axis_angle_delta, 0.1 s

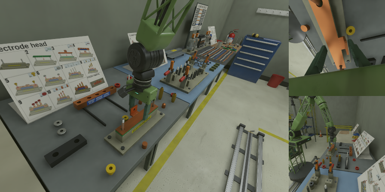R 737 -19 68, 0 0 -100, 99 12 0, 63. Base. Camera 444 304 446, 54 -64 -55, -71 -70 12

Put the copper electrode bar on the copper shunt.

position: 0.1 0.1 3.2
base: 0.0 0.0 0.0
